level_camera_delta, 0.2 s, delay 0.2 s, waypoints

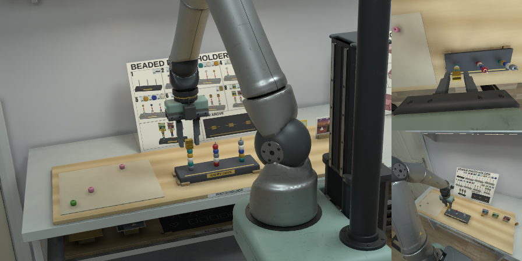R -55 561 1389, 0 100 0, 97 0 25, 33. Base. Camera 682, -2 36 93, 100 6 0

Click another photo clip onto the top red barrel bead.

R522467515500499500500 B499500500
